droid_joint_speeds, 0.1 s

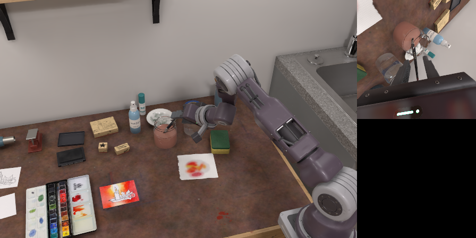R joints -29 63 -30 97 146 42 -92, 688 185 127, 75 33 -58, 9 81 58, 36. Camera -277 442 973, 74 -19 -65, -25 -97 0

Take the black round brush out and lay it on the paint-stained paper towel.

[-0.12, -0.19, -0.11, 0.46, 0.08, 0.23, -0.13, 0.67]
